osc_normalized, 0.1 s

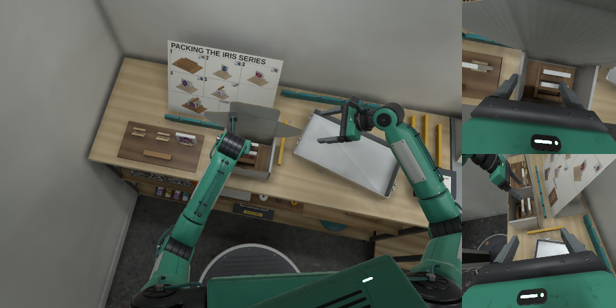R 596 -215 255, 18 69 -70, 97 -24 1, 90. L 595 76 135, 39 -9 -92, -24 -97 -1, 89. Base. Camera 163 126 1270, 33 -3 -94, -4 -100 2

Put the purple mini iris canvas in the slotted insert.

[0.000, 0.000, 0.000, 0.000, 0.000, 0.000, -0.63, 0.046, 0.140, 0.002, -0.001, 0.015, 0.012, -0.61, 0.000, 0.000, 0.000]
